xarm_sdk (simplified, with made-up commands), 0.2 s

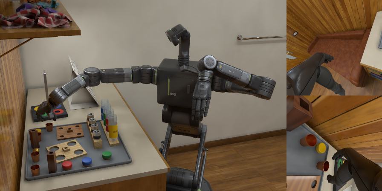R 457 -663 901, -49 -11 -86, 22 -98 0, 53, tips 15 13 124, 24 81 125, 6 81 125, -10 40 66, -21 39 59. L 499 148 1089, 0 0 -100, -100 0 0, 96, tips 15 12 123, 21 -106 124, 4 -106 125, -13 -107 122, -28 -104 102. Base. Camera 1733 282 1665, -88 -27 -38, -30 95 1
right.set_servo_cartesian([456.6, -662.9, 900.6, -179.8, 30.1, 12.5])
right.set_gripper_position(468)
right.move_thumb(15.0, 12.9, 124.2)
right.move_index(23.6, 80.7, 125.5)
right.move_middle(6.1, 80.8, 125.3)
right.move_ring(-9.6, 40.4, 66.2)
right.move_little(-21.3, 39.2, 59.1)
left.set_servo_cartesian([499.1, 148.0, 1089.0, 179.8, 0.0, -89.9])
left.set_gripper_position(850)
left.move_thumb(15.1, 12.0, 123.1)
left.move_index(21.1, -105.6, 124.2)
left.move_middle(4.0, -106.2, 125.3)
left.move_ring(-12.5, -106.9, 121.5)
left.move_little(-28.1, -104.4, 102.2)
base.move(0.0, 0.0, 0.0)

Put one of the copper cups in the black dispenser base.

right.set_servo_cartesian([457.3, -663.4, 889.4, -179.9, 30.1, 12.5])
right.set_gripper_position(419)
right.move_thumb(15.0, 18.9, 123.7)
right.move_index(23.6, 78.2, 125.0)
right.move_middle(6.1, 78.3, 124.8)
right.move_ring(-9.7, 40.6, 65.5)
right.move_little(-21.2, 39.2, 58.6)
left.set_servo_cartesian([498.8, 148.0, 1089.1, 179.9, -0.1, -89.9])
